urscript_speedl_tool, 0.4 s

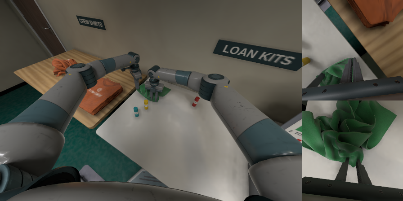R 23 623 553, 0 100 0, 95 0 -30, 26. L -120 583 659, 0 100 0, -48 0 88, 4. Base. Head 7 49. Camera 639, 0 75 66, 100 0 0

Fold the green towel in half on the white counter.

speedl(in_tool([0.000, -0.006, 0.000, 0.00, 0.00, -0.01]), a=5) # right
rq_move(218) # right
speedl(in_tool([0.000, 0.000, 0.000, 0.00, 0.00, 0.00]), a=5) # left
rq_move(255) # left
set_base([0.000, 0.000, 0.000])
set_head([0.00, 0.00])
